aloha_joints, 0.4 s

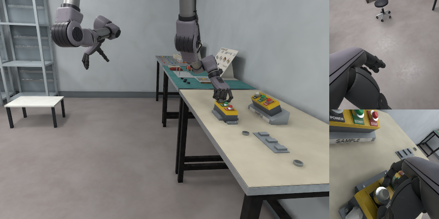R joints 14 -2 53 -32 -91 132, 392 -349 861, 0 0 -100, -56 -83 0, 22, tips 13 21 109, 23 71 111, 5 45 63, -12 43 56, -28 41 51. L joints -27 -4 126 -30 -96 123, 251 345 1023, 40 -8 -92, 49 -82 28, 96, tips 15 12 123, 26 -105 124, 5 -106 125, -16 -106 122, -40 -102 103. Torso joints 679. Base. Camera -776 -497 1211, 87 36 -34, 39 -92 4
[-0.473, -0.073, 2.201, -0.516, -1.672, 2.145, 1.00, 0.015, 0.012, 0.123, 0.026, -0.105, 0.124, 0.005, -0.106, 0.125, -0.016, -0.106, 0.122, -0.040, -0.102, 0.103, 0.244, -0.042, 0.927, -0.556, -1.588, 2.297, 0.23, 0.013, 0.021, 0.109, 0.023, 0.071, 0.111, 0.005, 0.045, 0.063, -0.012, 0.043, 0.056, -0.028, 0.041, 0.051, 0.679, 0.000, 0.000, 0.000]

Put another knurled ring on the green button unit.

[-0.473, -0.073, 2.201, -0.516, -1.672, 2.145, 1.00, 0.015, 0.012, 0.123, 0.026, -0.105, 0.124, 0.005, -0.106, 0.125, -0.016, -0.106, 0.122, -0.040, -0.102, 0.103, 0.242, -0.042, 0.938, -0.557, -1.595, 2.292, 0.21, 0.014, 0.023, 0.109, 0.023, 0.071, 0.110, 0.005, 0.045, 0.071, -0.012, 0.041, 0.063, -0.027, 0.038, 0.058, 0.679, 0.000, 0.000, 0.000]
